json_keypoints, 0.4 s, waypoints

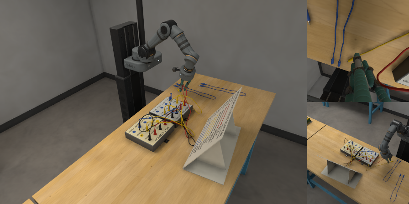R 493 -62 51, -32 19 -93, 80 -48 -37, 24. Base. Camera 1163 -1201 832, -53 64 -56, 79 61 -5
{"arm": {"points": [531.0, -85.0, 162.6, 475.4, -51.3, 59.4, 510.7, -72.3, 43.0]}, "base": [0.0, 0.0, 0.000]}

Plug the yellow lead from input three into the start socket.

{"arm": {"points": [501.9, -71.1, 133.4, 438.7, -30.0, 37.5, 471.6, -51.1, 17.0]}, "base": [0.0, -0.2, 0.000]}
